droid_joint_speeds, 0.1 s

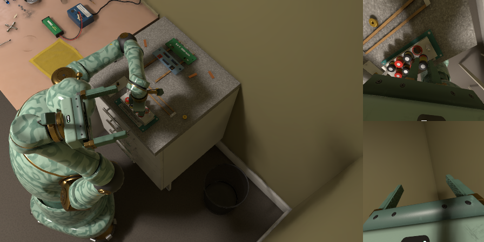R joints 169 11 -17 71 100 -165 -89, 349 -235 745, 99 3 10, 3 -100 -2, 110. L joints 108 34 -69 127 -131 136 28, 429 119 78, 0 0 -100, -26 -97 0, 22. Torso joints 125. Base. Camera 378 -656 1508, 13 43 -89, 98 -22 4

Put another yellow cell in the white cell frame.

[0.00, 0.00, 0.00, 0.00, 0.00, 0.00, 0.00, 0.00, -0.02, 0.00, 0.00, 0.02, -0.01, -0.01, 0.01, 0.86, 0.000, 0.000, 0.000, 0.00]
